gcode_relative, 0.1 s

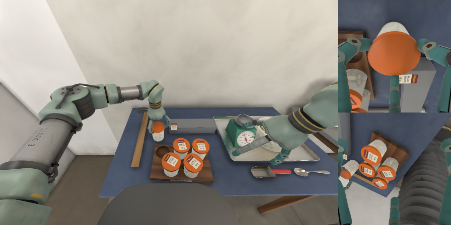R 337 -292 1023, 21 22 -95, -97 13 -19, 142, tips 0 -83 146, 71 41 147, -71 41 146. L 561 66 883, 1 0 -100, 87 50 1, 77, tips 0 46 146, 40 -23 146, -41 -24 146. Base. Head 0 40. Camera 110 -2 1368, 76 0 -65, 0 -100 0

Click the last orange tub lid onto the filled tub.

T2 G91 G1 X-0.2 Y0.1 Z-2.8 A0.0 B0.0 C0.0 S62.4
